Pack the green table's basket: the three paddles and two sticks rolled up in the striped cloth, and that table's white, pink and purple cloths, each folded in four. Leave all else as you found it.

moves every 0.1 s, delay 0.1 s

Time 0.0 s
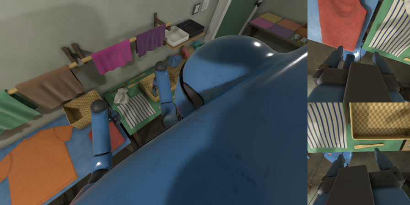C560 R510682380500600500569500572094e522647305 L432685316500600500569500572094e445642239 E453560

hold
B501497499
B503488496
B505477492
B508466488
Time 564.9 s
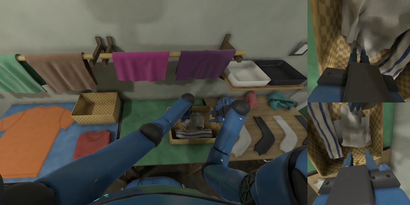C552 R588662345485593534497465594038e564650266 L550686354505600501510500400014e495612296 E497552

L500503498500500501497
hold
L499504498500500500505
hold
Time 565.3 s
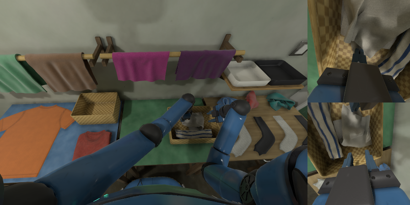C552 R588662345485593534497465594038e564650266 L551686354505600501510500400002e495612295 E497552

L499504499499500500495
hold
L499504498
hold
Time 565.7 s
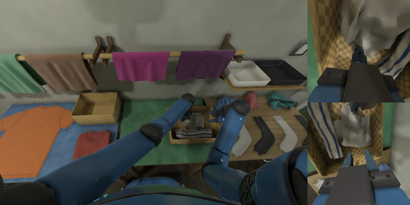C552 R588662345485593534497465594038e564650266 L551686354505600501510500400000e495612295 E497552

hold
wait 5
L500498499
L500496498
L501492498500499500500
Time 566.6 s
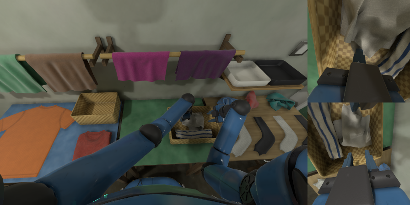C552 R588662345485593534497466594038e564650266 L550685353505600500510500400000e494613295 E497552

L501489498500499500510
L502488498500500500509
L503488498500501500523
L505487498
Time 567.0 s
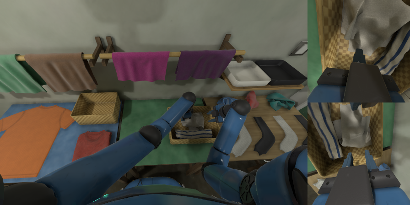C552 R588662345485593534497466594038e564650266 L551681352505600500510500401000e494614294 E497552

L506486497500501500537
R500500500 L506487497
L505488497500502500527
L504490498
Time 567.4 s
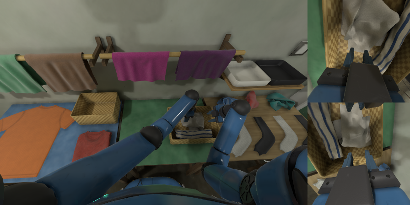C552 R588662345485593534497466594038e564650266 L553675351505600500509500400037e495614293 E497552

L503492498
L502496499
hold
hold
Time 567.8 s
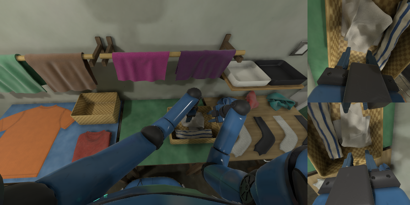C552 R588662345485593534497466594038e564650266 L555672351505600500508500400049e496613293 E497552

hold
L496505502500501501496
L491510505500501502493
L489514506500500503500
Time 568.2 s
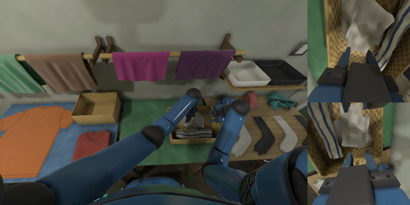C552 R588662345485593534497466594038e564650266 L554674351504600500507500400049e496613293 E497552

L490515506500500502491
L493515504500500501500
L496515502
L498513501
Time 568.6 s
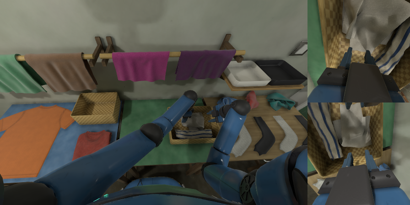C552 R588662345485593534497466594038e564650266 L550681353501600500507500400040e495612295 E497552

L498510501
L499506500
hold
hold
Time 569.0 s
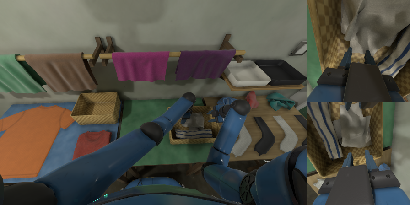C552 R588662345485593534497466594038e564650266 L549684354501600500507500400040e495610296 E497552

hold
L500501500
L500503500
L500503500
L500503500
L500503500500500500497
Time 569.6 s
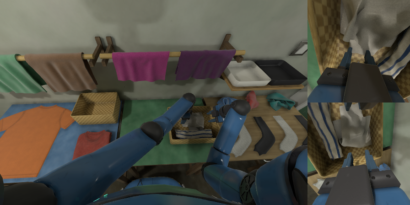C552 R588662345485593534497466594038e564650266 L549685354501600500507500400041e496610296 E497552

L500504500500500500504
hold
hold
hold
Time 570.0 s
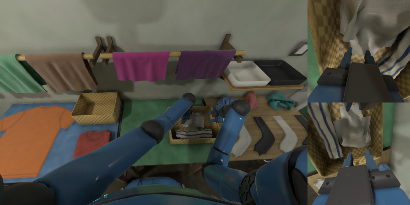C552 R589662345485593534497465594038e564650266 L550686354502600500507499400041e496609297 E497552

L499503500501500500505
hold
L500503500500500501495
hold
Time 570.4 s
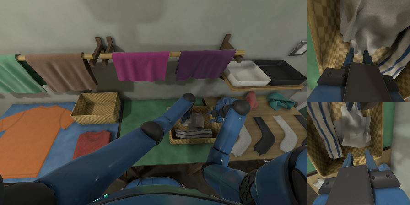C552 R588662345485593534497465594038e564650266 L550686354502600500507500400030e496610296 E497552

L500504500500500500496
hold
L499503500501500501495
hold
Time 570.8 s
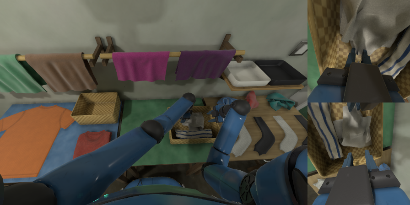C552 R588662345485593534497465594038e564650266 L550686354502600499507499400022e496608297 E497552

L500503500500500500495
hold
L499504500500500500497
hold
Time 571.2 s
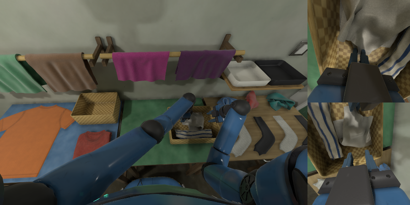C552 R588662345485593534497465594038e564650266 L550686354502600499506499400012e496608297 E497552

L499503500501500501497
hold
L500504499
hold
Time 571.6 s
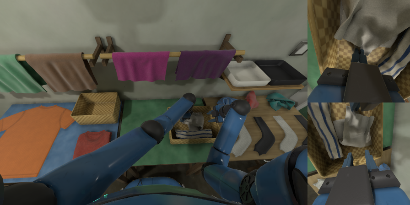C552 R588662345485593534497465594038e564650266 L550685354502600500506500400004e497608297 E497552

hold
hold
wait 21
L499505499
hold
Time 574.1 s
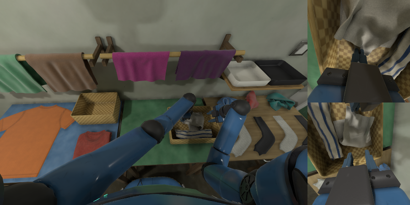C552 R588662345485593534497465594038e564650266 L550686354502600500506500400004e497608297 E497552

L499504499
hold
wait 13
L499505499
hold
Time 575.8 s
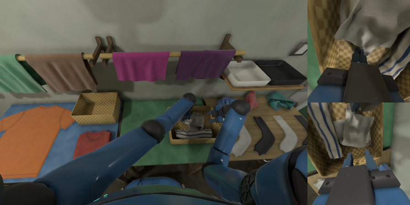C552 R588662345485593534497465594038e564650266 L551686354502600500506500400004e497608297 E497552

L499504499
hold
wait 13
L499499500500500499500
L499498499500499498500
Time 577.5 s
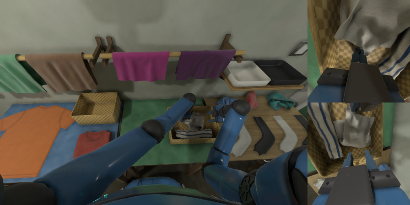C552 R588662345485593534497465594038e564650266 L551685354502600500506500400004e497608297 E497552

L499496499500499497495
L498493499500499496500
L498493499500500494500
L497494499501500492500
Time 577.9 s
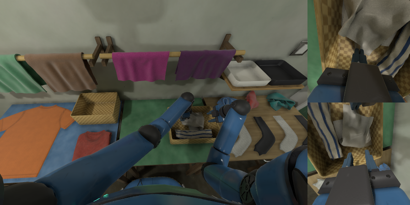C552 R588662345485593534497466594038e564650266 L550683354508600500508500400003e493614295 E497552

L496495499501500489500
L496495500501500487500
L496495500501500486500
L495496499501500486500
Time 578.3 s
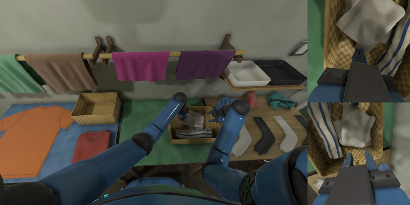C552 R588662345485593534497466594038e564650266 L548681353525597502508500400002e485625290 E497552

L496497499501500489500
L497498499501500492500
L498499499500500495500
hold
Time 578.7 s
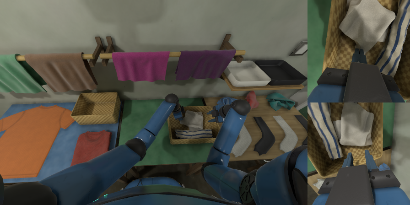C552 R588662345485593534497466594038e564650266 L547680353539592503507500400002e478632287 E497552

hold
L501500500
hold
L500500500
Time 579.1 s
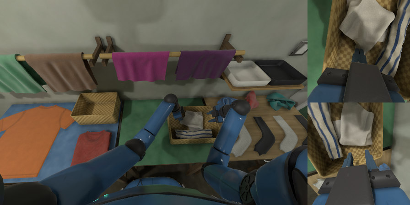C552 R588662345485593534497466594038e564650266 L547680353540592502507499400002e477632287 E497552

R500501500e499497498 Le500497499
Re498493496 L500501500e499492499
Re497489494 Le499488499
Re496487493 Le499485499
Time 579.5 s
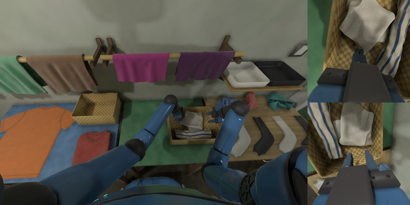C552 R588665345485593534497466594038e563651265 L547682353540592502507499400002e477633287 E497552

Re496485493 Le500483499
Re496484492 Le500482499
Re496483493 Le500481500
Re496484493 Le500482500
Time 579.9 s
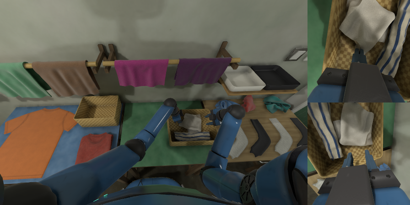C552 R588672345485593534497466594038e562651262 L547689353540592502507499400002e477632287 E497552

R500499500e497486495 L499499500e500484500
Re498488496 Le500487500
Re498491497 L500499500e501490500
Le500495500
